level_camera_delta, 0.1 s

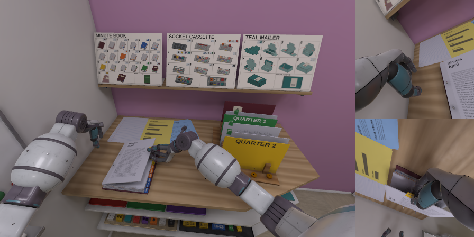R -150 644 629, -96 12 24, 11 99 -5, 0, tips 22 48 153, 34 65 154, 7 66 154. L -429 577 647, -1 100 6, 25 6 -97, 52, tips 21 -22 153, 30 -94 154, 6 -94 154. Base. Head -26 34. Camera 734, 0 56 83, 100 0 0

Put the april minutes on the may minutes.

R501503499499500493500t502507497i498498499m502497498 L500500500500500500501t500500500i500500500m500500500 B500500500
